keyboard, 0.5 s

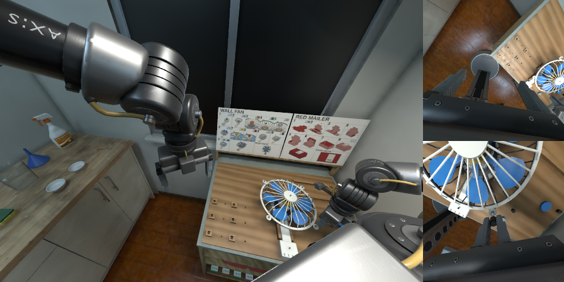R 447 609 237, 0 100 0, 83 -1 55, 14. L -66 336 245, 0 100 0, 93 0 37, 110. Base. Head -22 39. Camera 1638, 0 63 78, 100 0 0

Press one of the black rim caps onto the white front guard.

R> a1 f6 x14
